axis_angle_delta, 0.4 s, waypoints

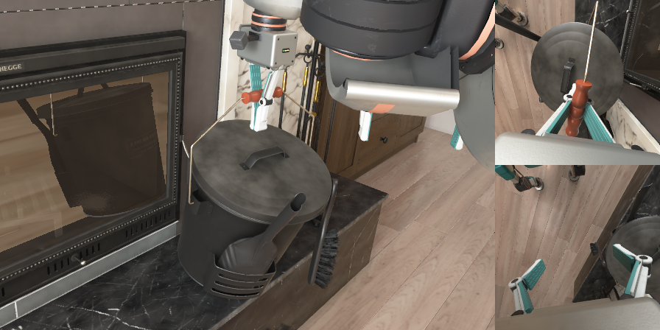R 546 103 452, 0 0 -100, 0 100 0, 144. L 675 355 419, 0 0 -100, 73 68 0, 0. Camera -263 374 751, 91 0 -41, 4 -100 9

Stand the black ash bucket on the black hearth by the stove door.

right position: -0.1 0.0 0.1; rotation: 0.20 -0.98 -0.01 0.1; gripper: 14.4
left position: -12.6 8.9 1.4; rotation: 0.32 0.94 0.15 0.3
